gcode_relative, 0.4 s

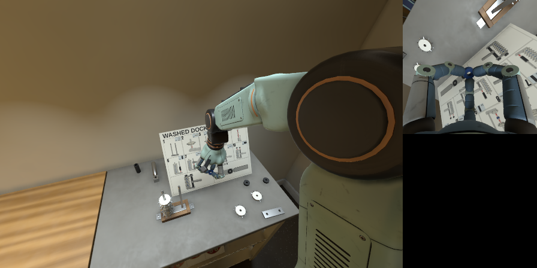R 411 31 1021, 0 8 -100, 95 30 2, 16, tips 0 -18 132, 13 7 132, -13 7 132. Base. Camera 55 184 1534, 74 -24 -63, -30 -95 0

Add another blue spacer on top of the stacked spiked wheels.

G91 G1 X-14.5 Y88.0 Z20.9 A-0.9 B0.6 C0.4 S1.2
M100 (index) 1.1 -0.5 -0.1
M100 (middle) -0.9 -0.3 -1.0
